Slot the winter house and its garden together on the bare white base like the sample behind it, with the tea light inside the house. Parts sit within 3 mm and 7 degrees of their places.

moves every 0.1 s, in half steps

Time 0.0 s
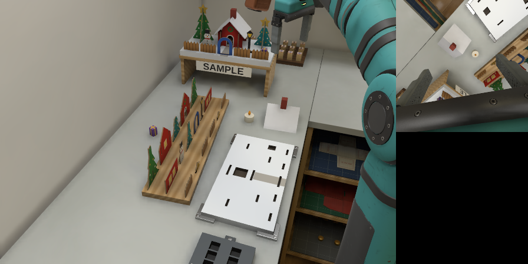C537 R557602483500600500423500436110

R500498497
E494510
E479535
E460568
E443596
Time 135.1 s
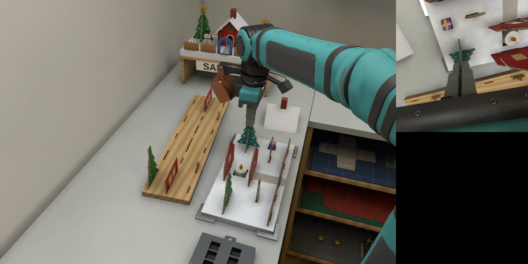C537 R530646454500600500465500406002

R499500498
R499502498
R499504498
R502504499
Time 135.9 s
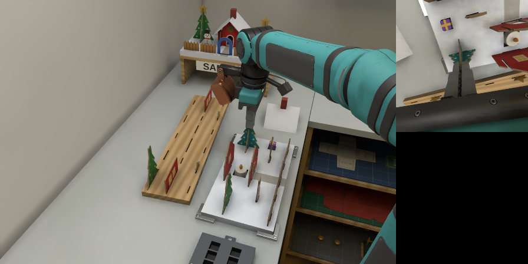C537 R530647454500600500465500406002

hold
hold
hold
R501502497501500502524
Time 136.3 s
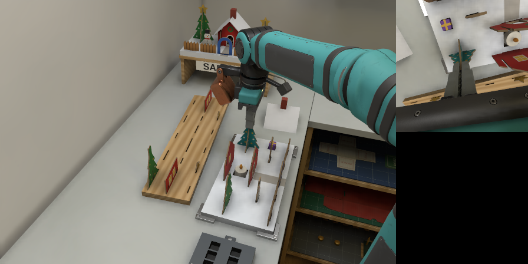C537 R530647454500600500465500406002

hold
hold
hold
R499492498
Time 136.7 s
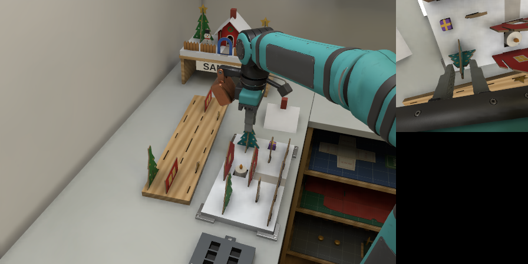C537 R530648454500600500465500406026

R499472498
R497446497
R491414493
R481398488500504500500
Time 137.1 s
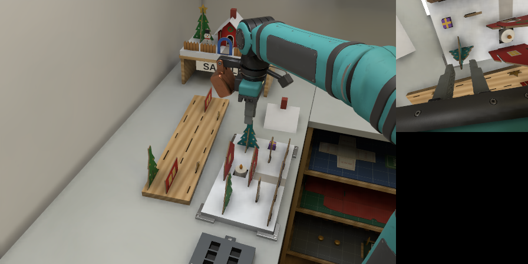C537 R529639454500600500465500406026

R463404480500516500500
R449424472500530500500
R437452467500542500500
R433472464500548500500
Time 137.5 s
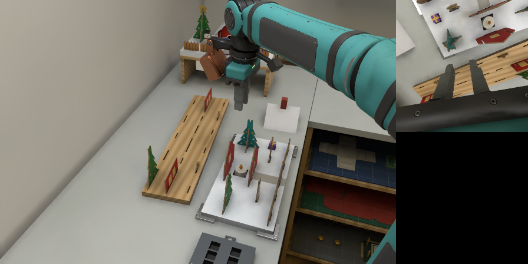C537 R521628450500600500451500413026

R431486464500550500500
R431494465500550500500
R432496463500550500500
R431498464498550501500
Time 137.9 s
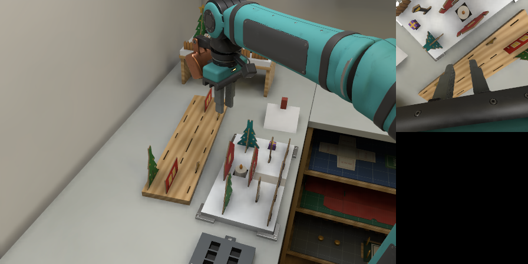C537 R510627445501600500428501430026

R432498463499550501500
R432498465499550501500
R432498464502550501500
R430498464502550501500
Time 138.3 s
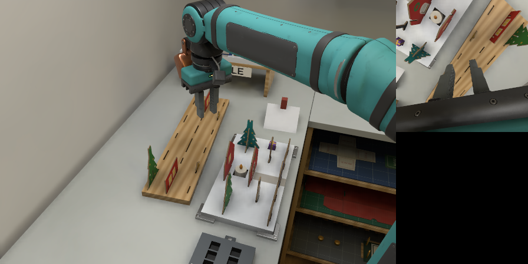C537 R499627439500600500412500453026

R431498464500550500500
R431498464499550502500
R431498463499552502500
R432496463499552502500
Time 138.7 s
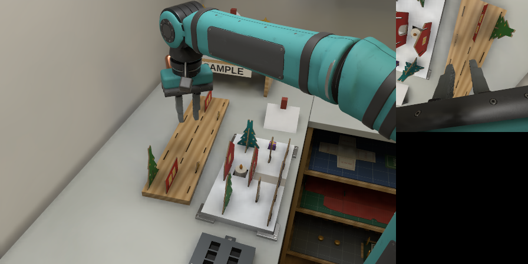C537 R488627433500600500402500479026

R431496462500550500500
R431496464500550500500
R431500465500550500500
R431506464500548502500
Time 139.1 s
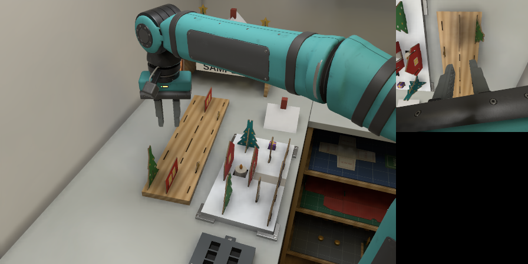C537 R476627428501600500400501507026

R431518463500544502500
R434530465500536502500
R451542474
R470546484
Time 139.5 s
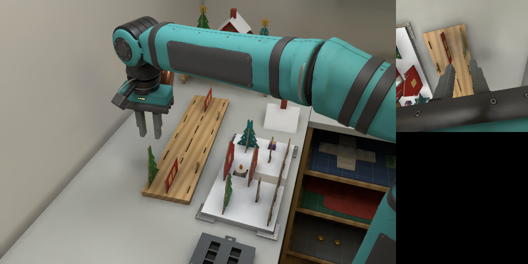C537 R466632423500600501403500526026

R487532491
R497516497
hold
hold
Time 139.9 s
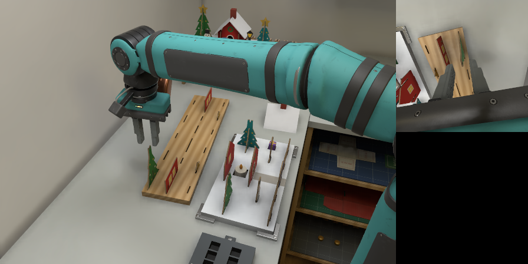C537 R465635422500600500404500526026

hold
R502510499
R502522499
R501534498
R501538498
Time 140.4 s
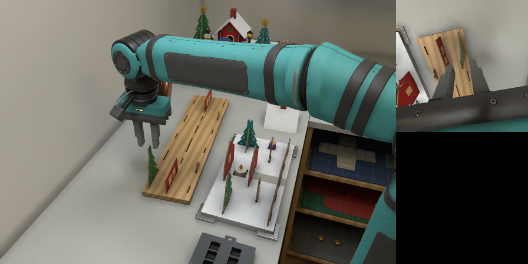C537 R465638422500600500403500526026

R501536498
R502530499
R502518499
hold
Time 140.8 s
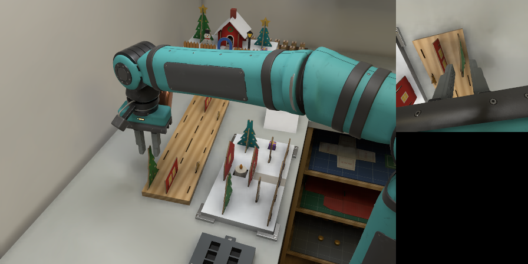C537 R465643422500600500403500526026

hold
hold
R502498499500500500474
hold
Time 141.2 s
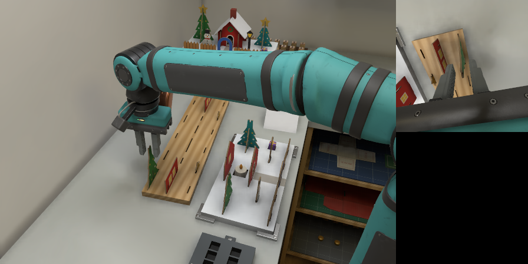C537 R465644422500600500403500526014

hold
hold
R501494498
R501476498
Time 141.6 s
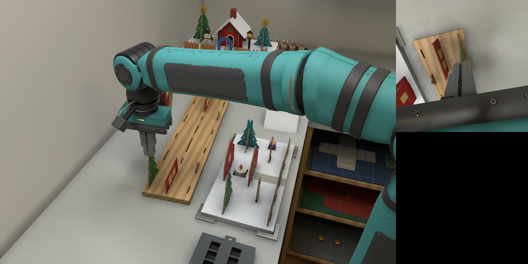C537 R465644422500600500403500526002

R503454497
R515428494500498500500
R528414488500492500500
R537420484500480500500
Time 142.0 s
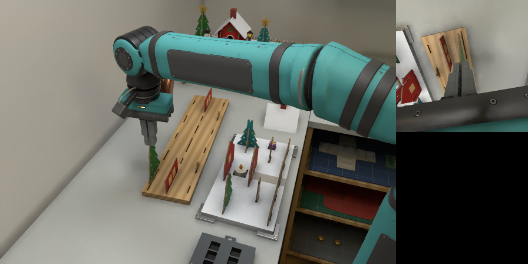C537 R468633421500600500403500524002

R541434481500466500500
R541452480500456500500
R541460480500452500500
R544466479500450500500
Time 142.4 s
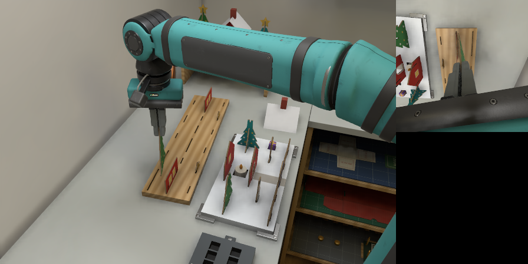C537 R474625418500600500400500501002

R545468480500450500500
R547470479500450500500
R546472478500452498500
R546472479500452498500
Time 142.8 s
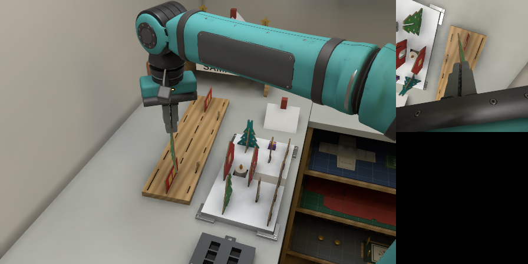C537 R481621415500600500404500474002

R546474478500452500500
R548476479500450500500
R550476476500450500500
R549476476500450500500
